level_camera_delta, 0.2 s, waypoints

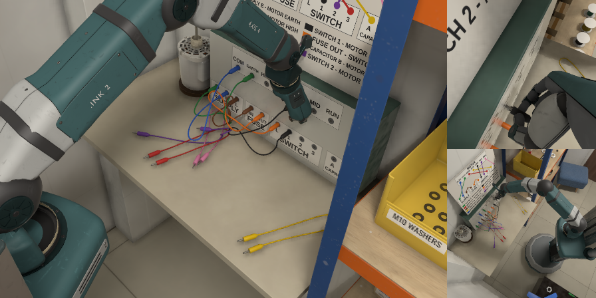R 166 741 913, -13 71 69, 54 64 -55, 0, tips 18 36 106, 19 56 108, 7 46 63. Base. Camera 1717, 1 70 72, 100 -1 0

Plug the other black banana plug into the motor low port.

R502500502500500500501t502518490i504482487m500500500 B500500500
